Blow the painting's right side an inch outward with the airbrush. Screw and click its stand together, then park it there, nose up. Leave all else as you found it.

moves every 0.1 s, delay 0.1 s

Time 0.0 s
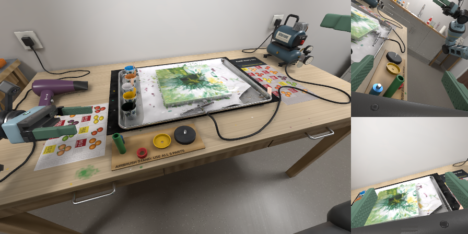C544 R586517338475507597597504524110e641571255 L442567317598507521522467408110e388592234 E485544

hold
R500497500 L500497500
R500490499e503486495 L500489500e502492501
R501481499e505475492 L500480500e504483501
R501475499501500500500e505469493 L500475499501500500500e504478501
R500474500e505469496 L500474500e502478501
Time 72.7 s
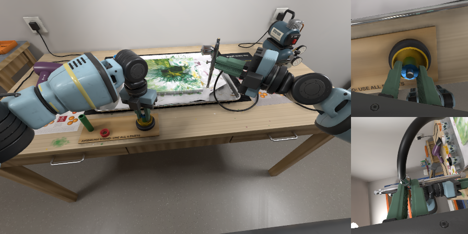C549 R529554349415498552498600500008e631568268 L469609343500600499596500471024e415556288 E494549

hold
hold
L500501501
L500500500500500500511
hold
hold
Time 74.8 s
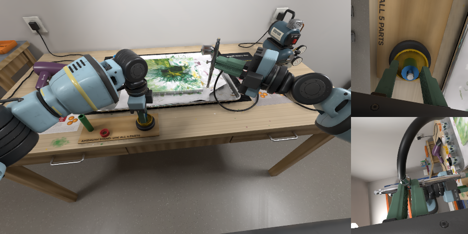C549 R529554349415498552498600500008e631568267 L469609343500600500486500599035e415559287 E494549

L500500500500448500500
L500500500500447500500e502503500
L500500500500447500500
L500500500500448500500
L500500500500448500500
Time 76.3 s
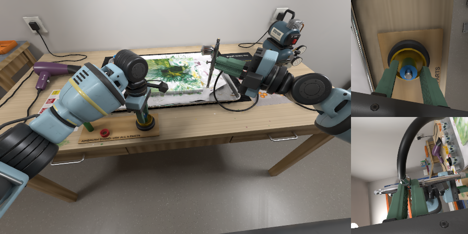C549 R529554349415498552498600500008e631568267 L469609343500600500491500400035e420571285 E494549

L500499500500478500500
hold
hold
L500500500501503500500
L500501500501515500500
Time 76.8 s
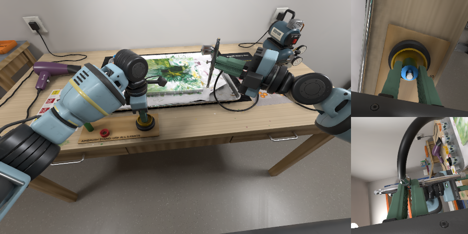C549 R529554349415498552498600500008e631568267 L469609343501600500518500402025e421571285 E494549

L500502500500530500500
L500503500500543500500
L500503500500550500500
L500503500500553500500e494491501
L500503499501554500500
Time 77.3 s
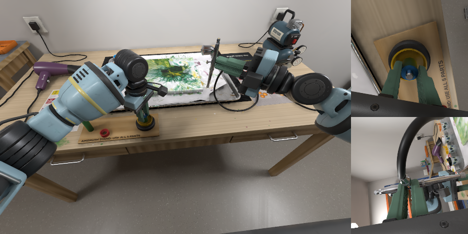C549 R529554349415498552498600500008e631568267 L469609343500600499451500413024e420569286 E494549

L500503499500554500500
L500503499500554500500
L500503499500554500500
L500503499500554500500e496492501
L500503499500554500500
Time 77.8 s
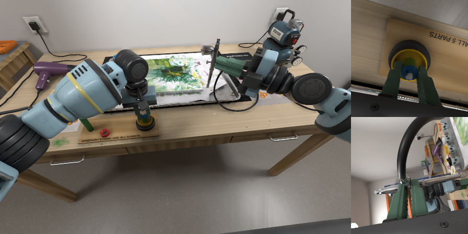C549 R529554349415498552498600500008e631568267 L469609343500600500400500494024e418565286 E494549

L500503499500554500500
L500503499500554500500
L500503499500554500500
L500503499499554500500
L500503500499554500500e498493501
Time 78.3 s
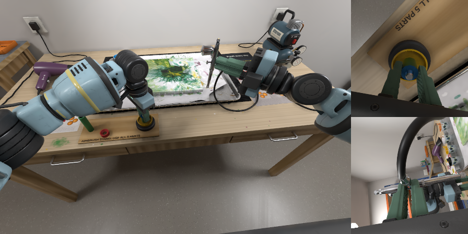C549 R529554349415498552498600500008e631568267 L469610343500600500441500580024e416562287 E494549

L500503499500554500500
L499503499500554500500
L500503500499555500500
L500503500500555500500
L500503500500554500500e499494501
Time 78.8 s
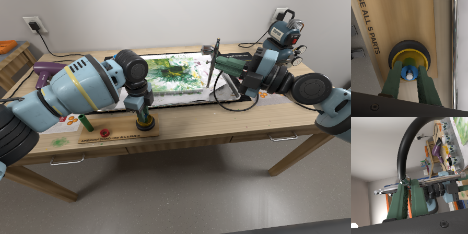C549 R529554349415498552498600500008e631568267 L469609343500600500536500593024e416559287 E494549

L499503500500554500500
L500503500500554500500
L500503500500554501500
L500503500500554500500
L500503500500553500500e499495501
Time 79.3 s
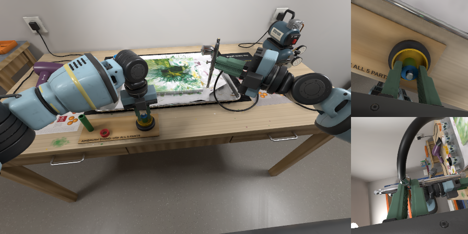C549 R529554349415498552498600500008e631568267 L469610343501600500598499520024e415557288 E494549

L500503500500547501500
L500503500500538500500
L500503500500523500500
hold
hold
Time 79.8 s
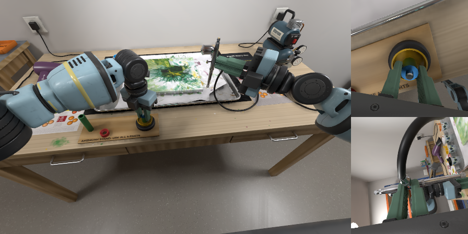C549 R529554349415498552498600500008e631568267 L469609343501600500590500456024e415555288 E494549

hold
L500502500
L500500500500500500511
hold
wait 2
L500500499500498500500
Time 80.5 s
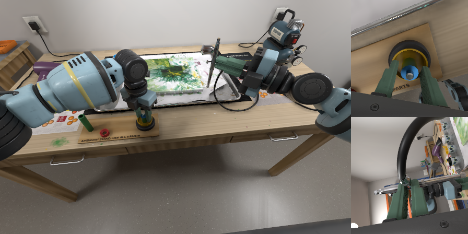C549 R529554349415498552498600500008e631567267 L469609343501600500590499456035e415555288 E494549

L500500499500485500500
L500500500500470500500
L500500500500458501500
L501500500500450500500e501501500
L501500500500447500500
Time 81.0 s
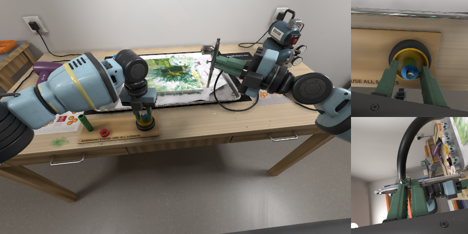C549 R529554349415498552498600500008e631568267 L469609342500600500600500504035e415556288 E494549

L500500500500447500500
L500500500500446500500
L500500500500446500500e501502500
L500500500500447500500
L500500500500447500500
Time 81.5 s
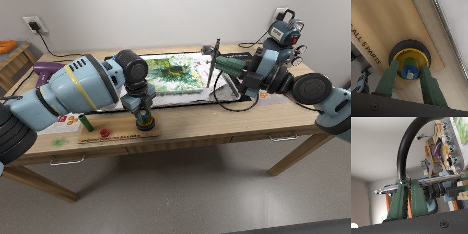C549 R529554349415498552498600500008e631568267 L470610342500600500551500586035e415558287 E494549

L500500500500446500500
L500500500500446500500
L500500500500447500500e501503500
L500500500500447500500
L500500500500447500500
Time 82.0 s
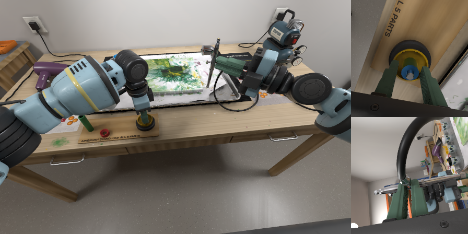C549 R529554349415498552498600500008e631568267 L470609343500600500455500589035e416560287 E494549

L500500500500447500500
L500500500500446500500e501504499
L500500500500446500500
L500500500500447500500
L500500499500447500500
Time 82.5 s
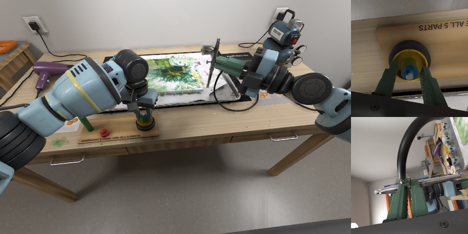C549 R529554349415498552498600500008e631568267 L470609343500600500401500510035e417563287 E494549

L500500500500446500500e502505499
L500500500500446500500
L500500500500447500500
L500501500500447500500
L500500500500447500500e502506498
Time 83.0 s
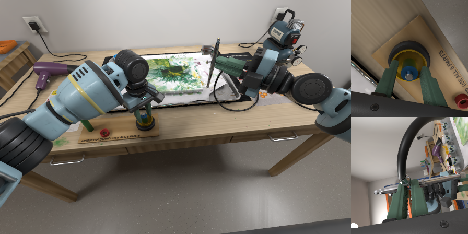C549 R529554349415498552498600500008e631568267 L470609342500600500438500422035e419567286 E494549

L500500500500448500500
L500499500501453500500
L500500500500462500465
L500500500500478500500
hold
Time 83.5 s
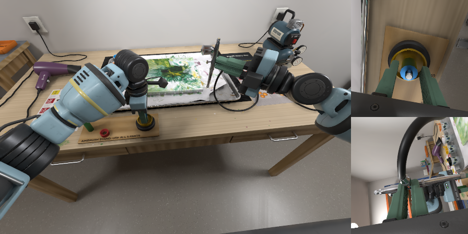C549 R529554349415498552498600500008e631568267 L470609343500600500515500401027e421571285 E494549

hold
L500501500500503500500
L500502500500515500500
L500503500500530500500
L500503500500543500500e494492501
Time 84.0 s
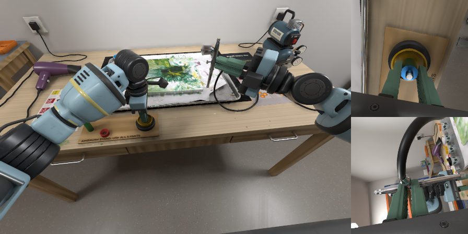C549 R529554349415498552498600500008e631568267 L470609343500600500503500400024e421571285 E494549

L500503500500551500500
L500503500500554500500
L500503500500554500500
L500503500500554500500
L500503500500554500500e495492501
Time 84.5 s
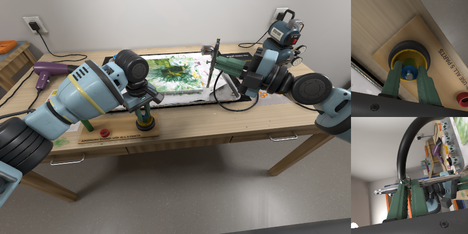C549 R529554349415498552498600500008e631568267 L470609343500600500421500438024e419567286 E494549

L500503500500554500500
L500503500500555500500
L500503500500555500500
L500503500500554500500
L500503500500554500500e497493501
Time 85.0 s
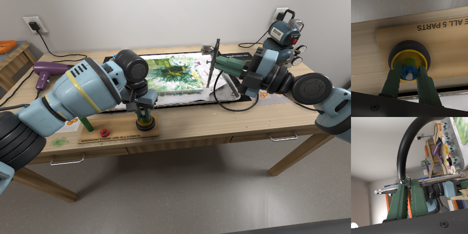C549 R529554349415498552498600500008e631568267 L469609343500600500406500533024e417563287 E494549

L500503500500555500500
L501503500500555500500
L501503500500554500500
L501503500500554500500
L501503500500554500500e499494501
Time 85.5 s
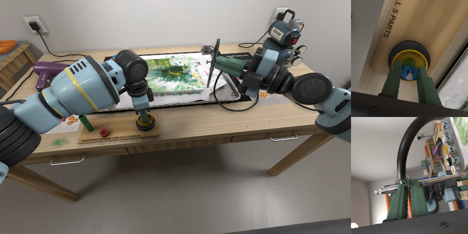C549 R529554349415498552498600500008e631568267 L469609343500600500476500597024e416560287 E494549

L501503499500554500500
L501503499500555500500
L501503499500555500500
L501503499500555500500
L501503499500554500500e499494501
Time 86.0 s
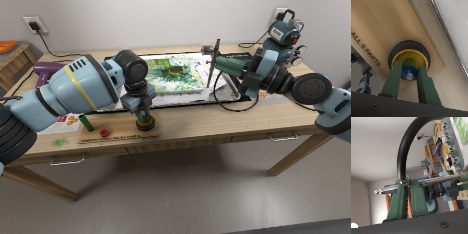C549 R529554349415498552498600500008e631568267 L469610343501600500569499572024e415558287 E494549

L500503499500554501500
L500503499500555501500
L500503499500554500500
L500503499500547500500
L500503499500539501500
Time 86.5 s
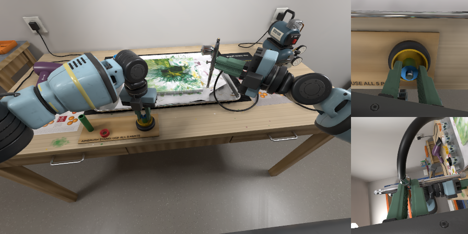C549 R529554349415498552498600500008e631568267 L469610343501600500598499483024e415556288 E494549

L500503499500523501500
L500503499500509500500
hold
hold
L500502499
L500501499500500501511
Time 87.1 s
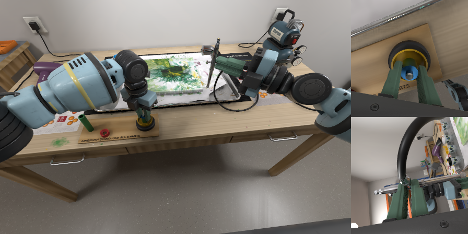C549 R529554349415498552498600500008e631568267 L470610343501600500590500456024e415555288 E494549

L500500499
L500500500
hold
L500500500500498500500e500496501
L500500500500485500500
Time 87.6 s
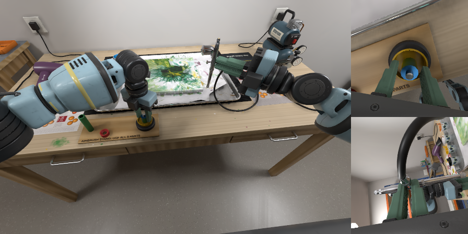C549 R529554349415498552498600500008e631568267 L470610343500600500590500456035e415555288 E494549

L500500500500470500500
L500500500500457499500
L501500500500450500500
L500500500500447500500e501502500
L501500500500446500500
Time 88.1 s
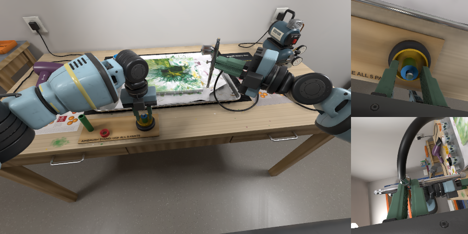C549 R529554349415498552498600500008e631568267 L470610342500600500597500524035e415556288 E494549

L499500500500446500500
L500500500500446500500
L500500500500446500500e500502500
L500500500500447500500
L500500500500447500500
